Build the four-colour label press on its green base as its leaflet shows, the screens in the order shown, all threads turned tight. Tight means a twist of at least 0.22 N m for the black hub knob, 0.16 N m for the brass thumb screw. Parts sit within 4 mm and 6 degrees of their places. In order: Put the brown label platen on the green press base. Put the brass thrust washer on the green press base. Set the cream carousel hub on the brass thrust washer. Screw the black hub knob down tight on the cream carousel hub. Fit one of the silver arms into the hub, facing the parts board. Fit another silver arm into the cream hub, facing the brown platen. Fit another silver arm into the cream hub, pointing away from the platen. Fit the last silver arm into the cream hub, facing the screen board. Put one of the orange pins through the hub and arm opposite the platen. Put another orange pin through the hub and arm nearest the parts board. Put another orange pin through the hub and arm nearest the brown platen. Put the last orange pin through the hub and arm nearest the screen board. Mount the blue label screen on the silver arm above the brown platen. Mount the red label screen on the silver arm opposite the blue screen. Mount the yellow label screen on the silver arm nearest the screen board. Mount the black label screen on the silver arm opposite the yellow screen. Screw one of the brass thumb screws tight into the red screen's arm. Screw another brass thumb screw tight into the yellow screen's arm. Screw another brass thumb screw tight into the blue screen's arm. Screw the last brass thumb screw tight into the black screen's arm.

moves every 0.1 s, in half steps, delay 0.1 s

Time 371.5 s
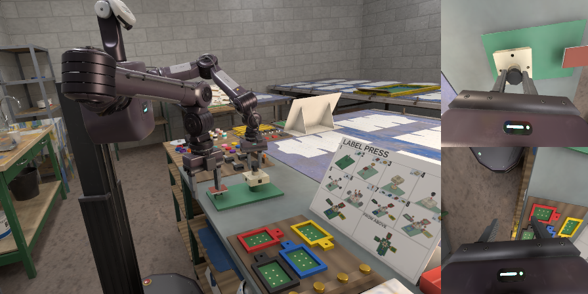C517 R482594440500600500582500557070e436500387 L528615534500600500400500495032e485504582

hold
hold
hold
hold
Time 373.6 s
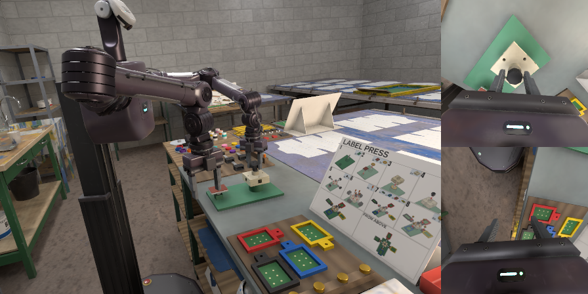C517 R482594440500600500582500557070e436501387 L528614534500600500588500453040e484518588

L498500502500388500500e501504494
L498500502500388500500e503500490
L496500501500390500500e503504492
L498498502500390500500e501502494
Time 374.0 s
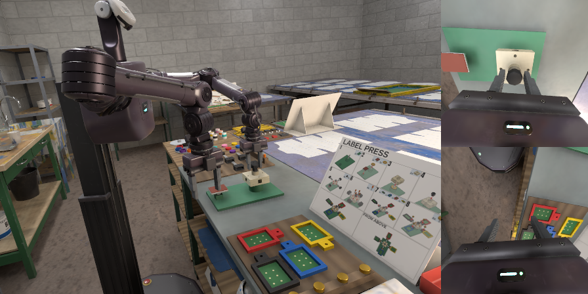C517 R482593440500600500582500557070e436501387 L528615535500600501593500536040e484518588

L498500502500388500500e499504496
L498498502500388500500e501500494
L496498501498388500500e500504500
L498496502498396500480
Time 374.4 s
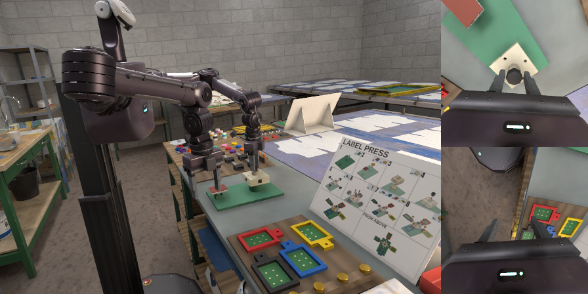C517 R482594440500600500582500557070e436501387 L528615535500600501533500594040e484518587

L497498504500436500500
L497500504
hold
hold
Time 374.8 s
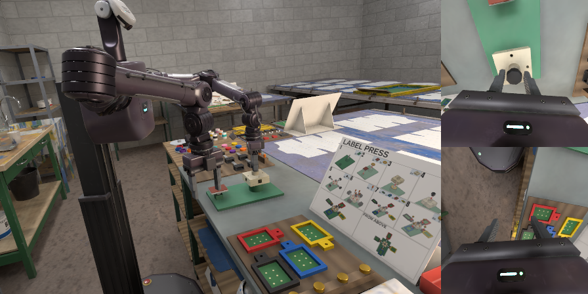C517 R482594440500600500582500557070e436500387 L528615534500600500495500600033e484521588

hold
L497498504500508500500
L498498502500550500500
L498498502500594500500e504480488
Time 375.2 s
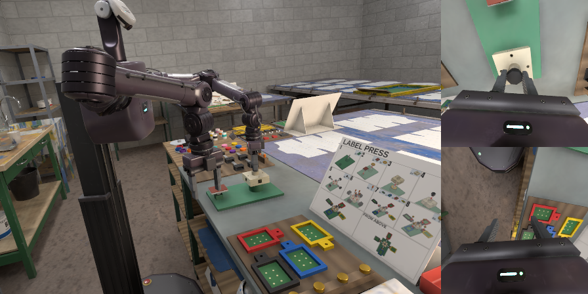C517 R482594440500600500582500557070e436500387 L528615534500600500503500600032e484520588

L498498502500612500500
L498498502500616500500e506470485
L497498504500618500500
L497498504500616500500
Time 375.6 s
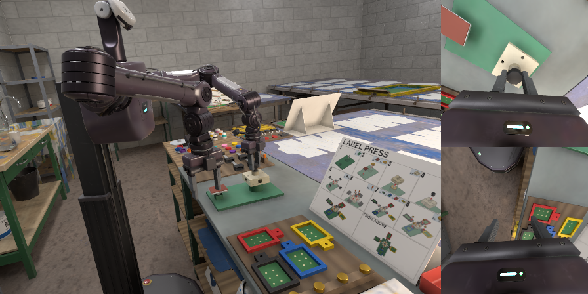C517 R482593440500600500582500557070e436501387 L528615534500600500577500563032e484515586

L497498504500616500500e502470482
L497498504500618500500
L497498504500616500500
L497498504500616500500
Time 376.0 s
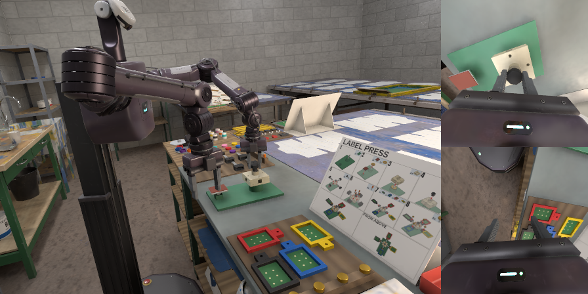C517 R482594440500600500582500557070e436500387 L528615534500600500598500479032e485508584

L497498504500616500500
L497498504500616498500e501496490
L497498504500616498500e500502498
L497498504500616500500e501500496
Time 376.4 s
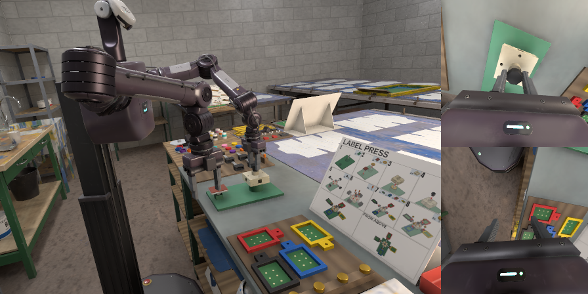C517 R482594440500600500582500557070e436500387 L528615534500600500545500411032e485504581

L498498502500618500500e501500494
L498498502500618500500e501500496
L498498502500618500500e503508496
L498498502500616500500e503508496
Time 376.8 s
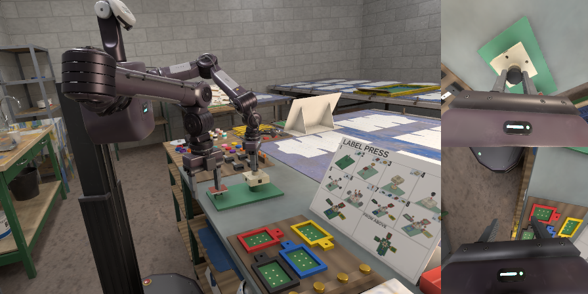C517 R482594440500600500582500557070e436501387 L528615534500600500458500409032e485504581

L498498502500616500500e501500494
L498498502500616500500e501500492
L498498502500616500500e501502496
L498498502500618500500e501502496
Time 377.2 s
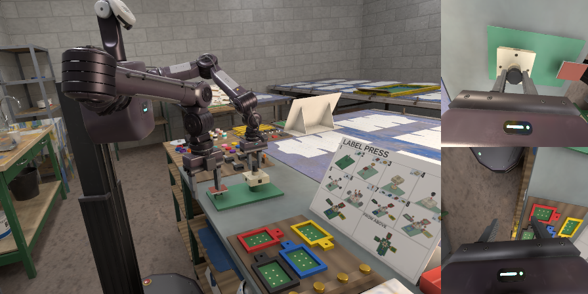C517 R482594440500600500582500557070e436500387 L528615535500600500403500475032e485504581

L498498502500618500500
L498498502500608500510e500484484
L498496502500566500508
L498496502500524500500
